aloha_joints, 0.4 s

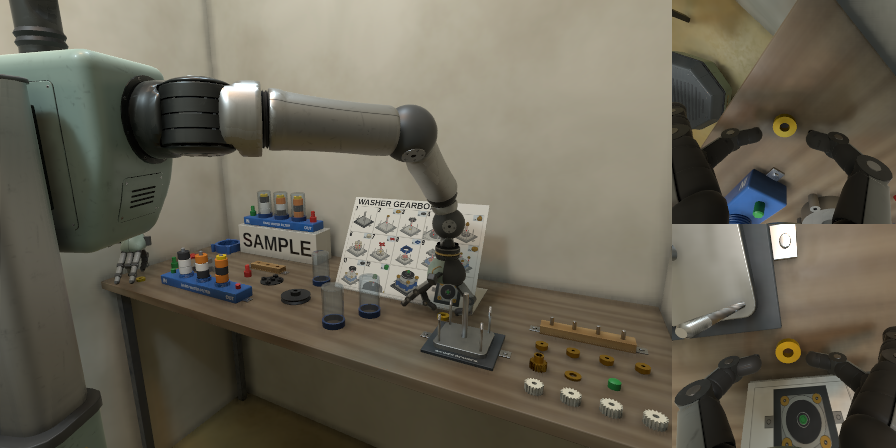R joints 84 68 -119 60 -58 15 21, 458 -644 838, -1 1 -100, 41 91 0, 46, tips 0 -33 129, 23 103 129, 0 30 131, -23 103 129. L joints 87 31 -124 55 -59 17 -47, 634 360 845, -1 1 -100, 97 23 -1, 45, tips 0 33 129, 23 -102 129, 0 -30 131, -23 -102 129. Torso joints 806. Base. Camera -493 -546 1291, 96 18 -22, 18 -98 -3
[1.521, 0.542, -2.171, 0.964, -1.026, 0.302, -0.821, 0.36, 0.000, 0.033, 0.129, 0.023, -0.102, 0.129, 0.000, -0.030, 0.131, -0.023, -0.102, 0.129, 1.458, 1.183, -2.082, 1.054, -1.006, 0.255, 0.374, 0.36, 0.000, -0.033, 0.129, 0.023, 0.103, 0.129, 0.000, 0.030, 0.131, -0.023, 0.103, 0.129, 0.806, 0.000, 0.000, 0.000]

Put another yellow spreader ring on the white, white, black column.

[1.517, 0.541, -2.171, 0.961, -1.023, 0.303, -0.822, 0.34, 0.000, 0.032, 0.129, 0.023, -0.102, 0.129, 0.000, -0.027, 0.131, -0.023, -0.103, 0.129, 1.459, 1.183, -2.081, 1.054, -1.007, 0.255, 0.374, 0.36, 0.000, -0.032, 0.129, 0.023, 0.103, 0.129, 0.000, 0.031, 0.131, -0.023, 0.103, 0.129, 0.805, 0.000, 0.000, 0.000]
